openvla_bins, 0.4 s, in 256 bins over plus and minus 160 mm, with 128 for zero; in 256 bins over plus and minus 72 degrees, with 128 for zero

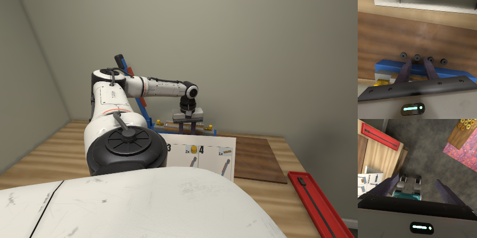R 372 141 -23, 0 85 53, 18 52 -83, 128. L 38 104 770, 0 85 53, -99 7 -11, 40. Base. Head 80 32. Camera 567, 0 -85 -53

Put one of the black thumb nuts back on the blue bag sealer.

128 128 128 128 128 128 255 128 134 132 128 135 133 80 128 128 128 128 128
